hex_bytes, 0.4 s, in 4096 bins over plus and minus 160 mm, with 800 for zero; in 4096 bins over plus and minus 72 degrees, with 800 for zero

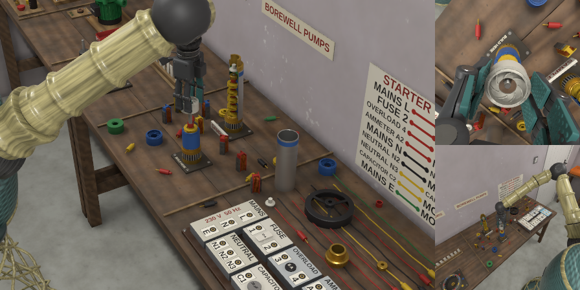R -85 1029 1609, 0 100 0, 51 0 86, 50. Base. Camera 1248, 0 59 80, 100 1 0

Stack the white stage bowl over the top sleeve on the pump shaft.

80180190D800800800A2B800800800
